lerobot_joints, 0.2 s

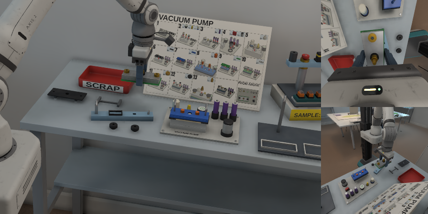R joints 37 38 92 -1 50 -121, 528 -354 130, 0 -1 -100, -100 9 0, 55. Torso joints 480. Base. Camera -1063 -479 863, 89 3 -46, 7 -99 7
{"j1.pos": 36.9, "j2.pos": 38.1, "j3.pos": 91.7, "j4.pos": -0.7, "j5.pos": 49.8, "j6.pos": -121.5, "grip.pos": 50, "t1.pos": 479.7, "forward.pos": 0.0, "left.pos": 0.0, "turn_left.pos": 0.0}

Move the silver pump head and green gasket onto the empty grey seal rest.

{"j1.pos": 31.6, "j2.pos": 36.8, "j3.pos": 93.8, "j4.pos": -0.4, "j5.pos": 49.0, "j6.pos": -116.4, "grip.pos": 43, "t1.pos": 479.8, "forward.pos": 0.0, "left.pos": 0.0, "turn_left.pos": 0.0}
